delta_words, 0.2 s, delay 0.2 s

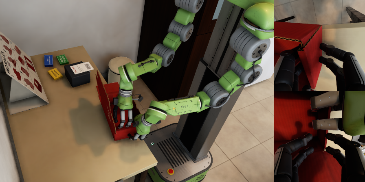R 32 965 761, -3 95 -32, 38 -29 -88, 29, tips 18 -23 146, 18 22 146, -18 23 146, -18 -22 146. L 89 1031 751, -34 92 17, 29 28 -92, 5, tips 18 6 142, 18 -15 143, -18 -15 143, -18 5 143. Base. Camera 1062, 8 70 71, 99 -11 0

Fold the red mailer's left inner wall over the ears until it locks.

R left 1 down 3 open 1i500500500m500500500r500500500 L right 1 down 4 away 1 tipaway 0 open 6t500503501i500498501m500505498r500497499 B500500500
